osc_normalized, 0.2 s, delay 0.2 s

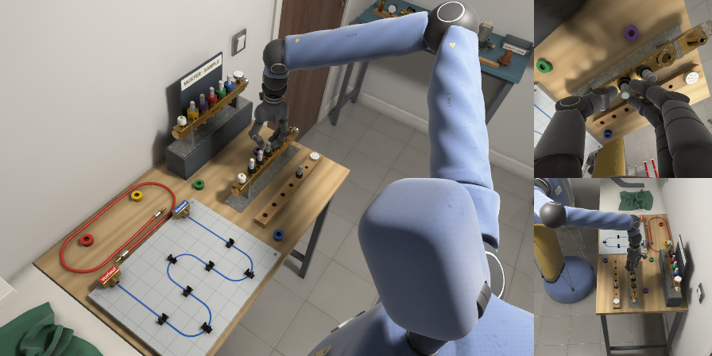R 772 -439 167, 0 -1 -100, -37 -93 1, 16, tips 0 -20 177, 15 19 178, -15 19 178. Camera 85 301 1118, 45 -49 -75, -67 -74 9

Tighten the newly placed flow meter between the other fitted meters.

[-0.004, -0.002, 0.000, 0.000, 0.002, 0.581, 0.79, 0.000, 0.000, 0.000, 0.000, 0.000, 0.000, 0.000, 0.000, 0.000]
